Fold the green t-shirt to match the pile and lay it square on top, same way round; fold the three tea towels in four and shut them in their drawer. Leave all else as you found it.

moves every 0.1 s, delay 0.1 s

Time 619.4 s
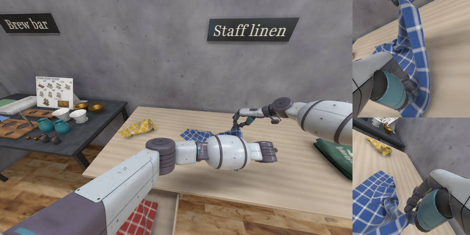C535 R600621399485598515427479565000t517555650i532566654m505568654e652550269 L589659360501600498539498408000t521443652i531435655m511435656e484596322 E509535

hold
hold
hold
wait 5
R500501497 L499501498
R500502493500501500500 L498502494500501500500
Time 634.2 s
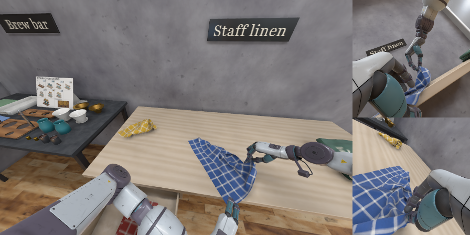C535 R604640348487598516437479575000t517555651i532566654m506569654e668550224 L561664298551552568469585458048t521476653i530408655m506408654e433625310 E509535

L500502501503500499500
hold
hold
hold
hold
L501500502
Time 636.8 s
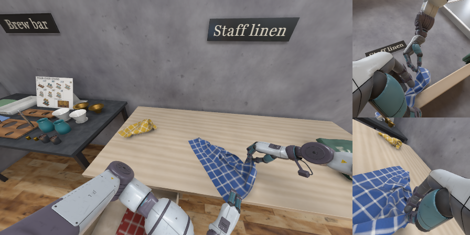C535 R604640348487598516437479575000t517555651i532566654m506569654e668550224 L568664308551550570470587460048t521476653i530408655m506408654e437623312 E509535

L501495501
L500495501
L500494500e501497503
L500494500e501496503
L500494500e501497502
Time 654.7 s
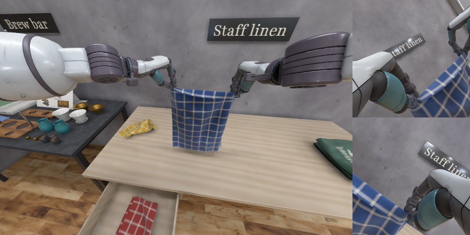C535 R561546363501588547503453588000t518555651i532568654m506568654e647483243 L495543373545579542443562446000t521451653i531439655m511437656e350517291 E509535

hold
hold
hold
hold
hold
hold
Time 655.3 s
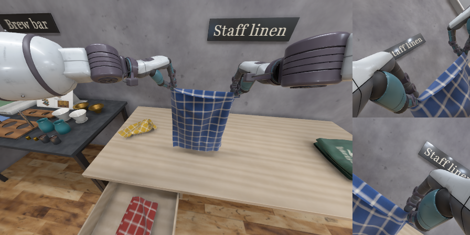C535 R561546363501588547503453588000t518555651i532568654m506568654e647483243 L495543373545579542443562446000t521451653i531439655m511437656e350517291 E509535

hold
R500500499500502500500e502505503 L500501498
R499500496500504500500e502507506 L499501496
R498502494499506500500e500504508 L499501493499500501500
R498502492498508500500e497501509 L499501491
R498502490498509500500e497503511 L499502490499500501500
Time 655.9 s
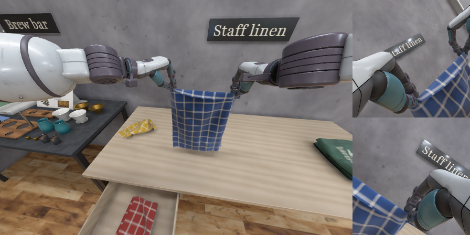C535 R560547361504589546510454588000t518555651i532568654m506568654e647486246 L495543371544579542443561445000t521451653i531439655m511437656e349518290 E509535

R497502490498509500500e498505513 L498502489499500501500
R497501490498509500500e497506515 L499501489499500501500
R498503490498510500500e497507516 L499502489499500501500
R498503490498510500500e496507517 L499502489499500501500
R497502490498510500500e495507518 L498502489499500501500
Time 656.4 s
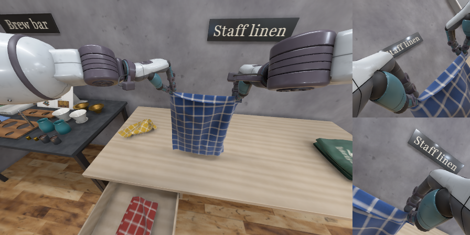C535 R559548355511590542525457587000t518555651i532568654m506568654e646489253 L494544365543581541442559444000t521451653i531439655m511437656e348518287 E509535

R497502490498510500500e494507519 L498502489499500501500
R497503490498510500500e494507519 L498502489499500501500
R497502490498510500500e492500516 L499501490499500501500
R498503491497509500500e488493513 L499502489
R498501492498509499500e488490512 L499502490499500501500
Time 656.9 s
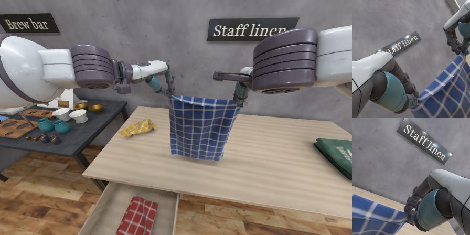C535 R558550349516592536541460582000t518555651i532568654m506568654e642491261 L493546359542582539441557443000t521451653i531439655m511437656e346518285 E509535

R498500492498508499500e488491511 L499501491499500501500
R498501494498506500500e491494508 L499501493
R499501496499504500500e494495505 L499501496
hold
hold
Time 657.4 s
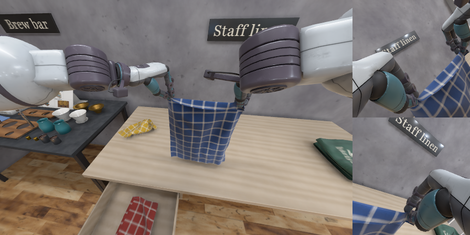C535 R558550346520593532550462578000t518555651i532568654m506568654e639488265 L493546356541583539440556443000t521451653i531439655m511437656e345518284 E509535

hold
hold
L500500499500500501500
hold
hold
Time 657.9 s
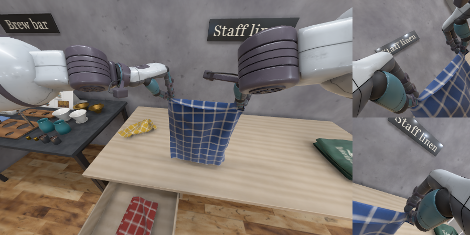C535 R558550346520593532550462578000t518555651i532568654m506568654e639488265 L493547355540583539440556443000t521451653i531439655m511437656e345518284 E509535

hold
hold
hold
hold
hold
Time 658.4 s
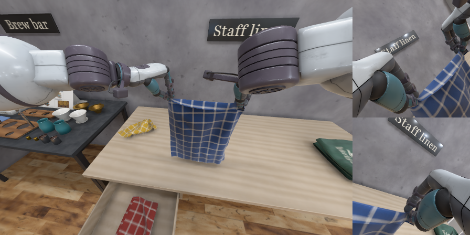C535 R558550346520593532550462578000t518555651i532568654m506568654e639488265 L493547355540583539440556443000t521451653i531439655m511437656e345518284 E509535

hold
hold
hold
hold
R500507497 L500506497
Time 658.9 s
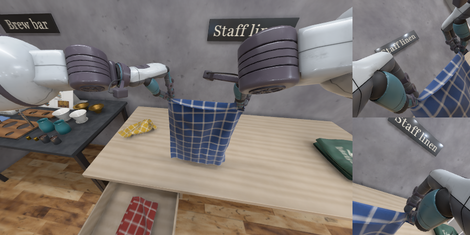C535 R558550346520593532550462578000t518555651i532568654m506568654e639488265 L493547355540583539440556443000t521451653i531439655m511437656e345518284 E509535

R499513494 L499513495
R499519494 L499520495
R500521498499500500500 L500522498
R502521509499499500500e499508507 L501521509
R504518521500498500500e499508507 L503518521
